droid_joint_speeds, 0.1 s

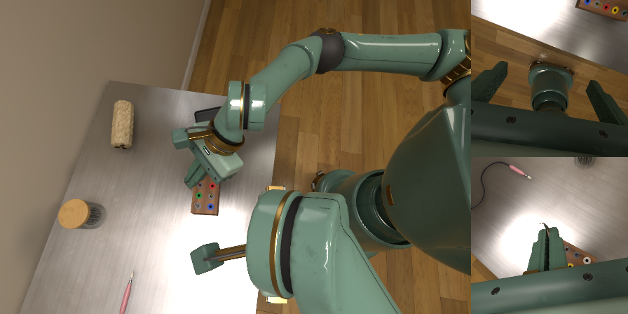R joints 99 11 -62 71 88 -88 43, 705 18 210, 52 41 -75, 62 -78 1, 3. L joints 137 23 -98 75 164 -129 99, 555 130 300, 0 0 -100, 0 -100 0, 110. Torso joints 199. Camera 603 127 700, 2 -31 -95, -100 -3 -2

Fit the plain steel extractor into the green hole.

[-0.22, 0.06, -0.05, 0.11, -0.21, 0.18, -0.04, 1.00, 0.00, 0.01, 0.00, 0.01, 0.00, 0.00, 0.00, 0.00, 0.000]
